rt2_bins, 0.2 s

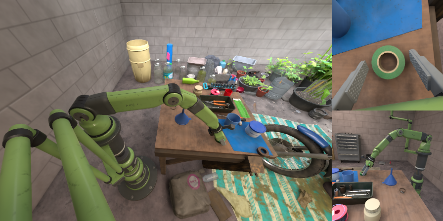R 547 -367 22, 44 -29 -85, -55 -83 0, 83. Camera 50 -419 666, 43 52 -74, 77 -64 0

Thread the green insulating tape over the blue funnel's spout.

0 130 126 124 128 128 128 51
